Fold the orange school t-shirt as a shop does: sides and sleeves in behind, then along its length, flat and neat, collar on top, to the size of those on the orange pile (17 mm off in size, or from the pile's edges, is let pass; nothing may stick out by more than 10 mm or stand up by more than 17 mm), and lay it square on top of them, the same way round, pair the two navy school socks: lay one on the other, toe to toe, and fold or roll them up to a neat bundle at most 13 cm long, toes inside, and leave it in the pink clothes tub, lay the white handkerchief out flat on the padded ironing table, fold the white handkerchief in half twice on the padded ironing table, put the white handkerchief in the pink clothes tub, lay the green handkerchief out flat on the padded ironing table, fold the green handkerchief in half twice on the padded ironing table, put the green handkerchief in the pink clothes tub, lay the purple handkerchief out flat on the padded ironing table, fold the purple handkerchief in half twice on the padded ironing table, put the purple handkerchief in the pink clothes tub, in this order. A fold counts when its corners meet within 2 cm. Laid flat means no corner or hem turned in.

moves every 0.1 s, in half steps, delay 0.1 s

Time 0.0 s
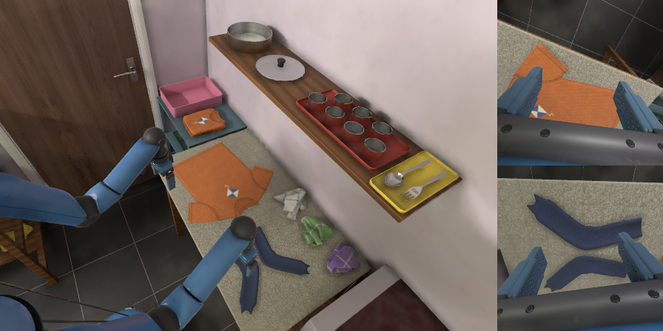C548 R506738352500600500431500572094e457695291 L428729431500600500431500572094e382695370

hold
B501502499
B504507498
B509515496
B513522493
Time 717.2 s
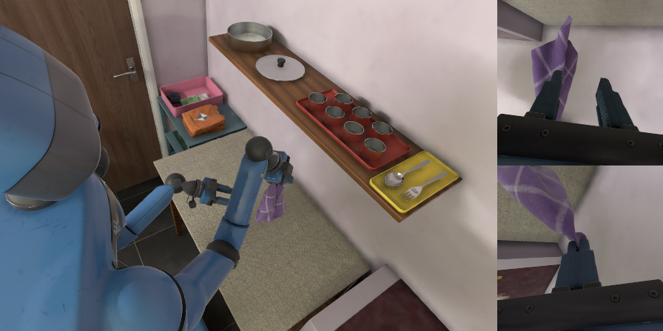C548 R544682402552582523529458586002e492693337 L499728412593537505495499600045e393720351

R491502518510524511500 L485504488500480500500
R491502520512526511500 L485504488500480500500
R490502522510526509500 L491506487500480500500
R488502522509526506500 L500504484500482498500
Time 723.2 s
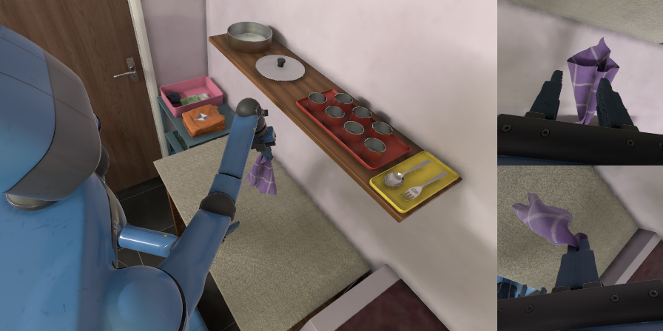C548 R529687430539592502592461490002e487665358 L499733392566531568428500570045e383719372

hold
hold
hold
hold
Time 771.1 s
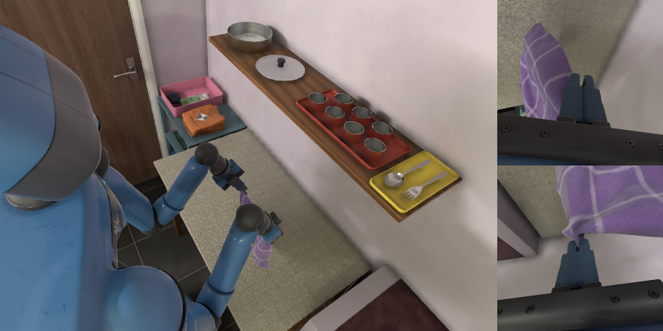C548 R535708366545584530445500584002e481717302 L507708409554584509569450553005e428718378

hold
hold
hold
hold
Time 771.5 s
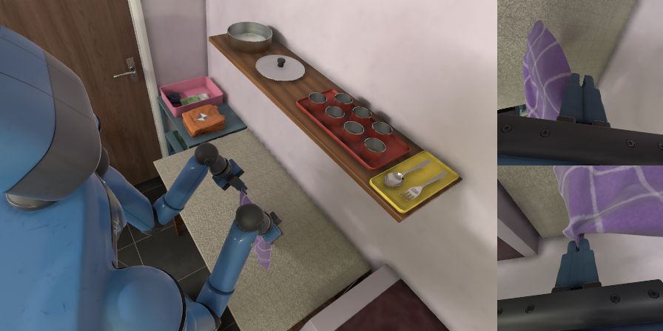C548 R535708366545584530445500583002e481717302 L507708409554584509569450553005e428718378

hold
hold
hold
hold
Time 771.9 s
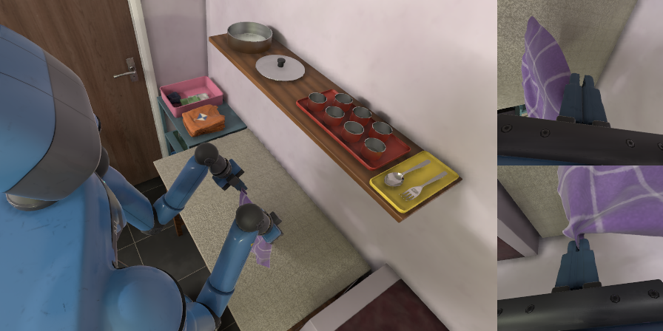C548 R535708366545584530445500583002e481717302 L507708409554584509569450553005e428718378

hold
hold
hold
hold
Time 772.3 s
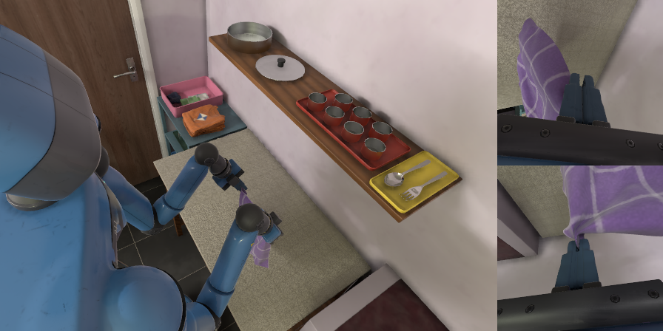C548 R535708366545584530445500583002e481717302 L507708409554584509569450553005e428718378

hold
hold
hold
hold
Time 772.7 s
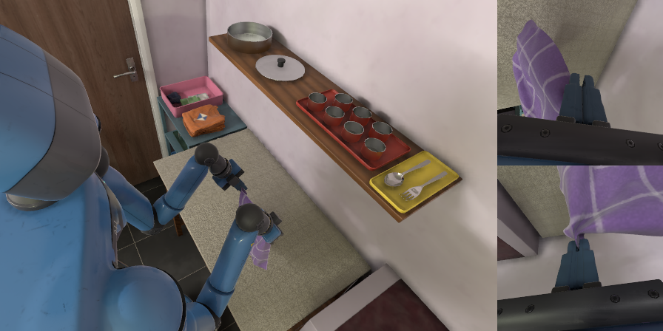C548 R535708366545584530445500583002e481717302 L507708409554584509569450553005e428718378

hold
hold
hold
hold
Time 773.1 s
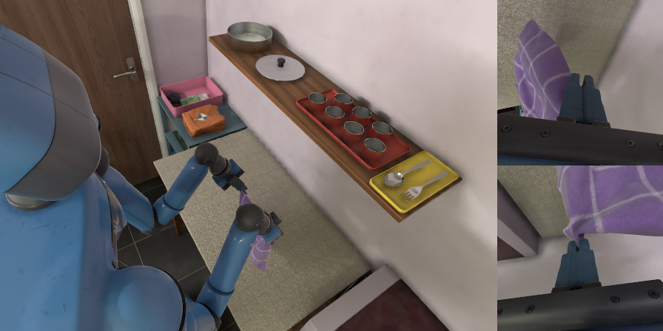C548 R535708366545584530445500583002e481717302 L507708409554584509569450553005e428718378

hold
hold
hold
hold
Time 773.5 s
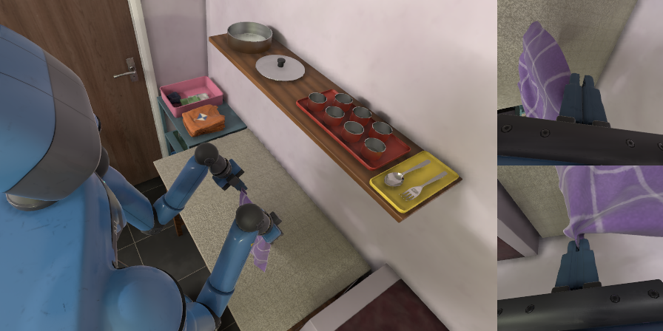C548 R535708366545584530445500583002e481717302 L507708409554584509569450553005e428718378

hold
hold
hold
hold
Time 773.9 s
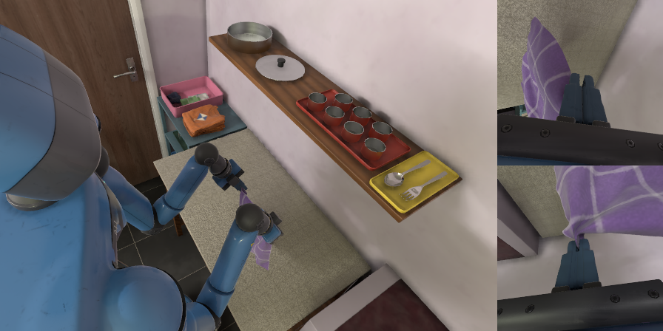C548 R535708366545584530445500583002e481717302 L507708409554584509569450553005e428718378

hold
hold
hold
hold
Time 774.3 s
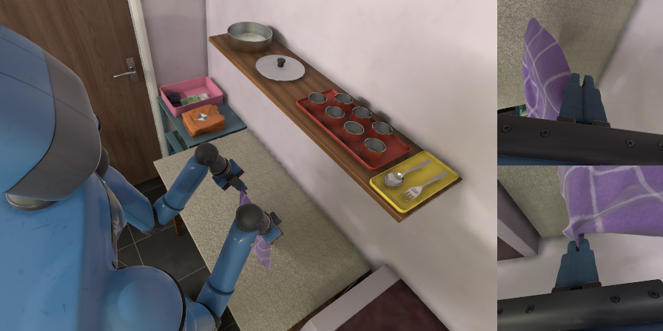C548 R535708366545584530445500583002e481717302 L507708409554584509569450553005e428718378

hold
hold
hold
hold
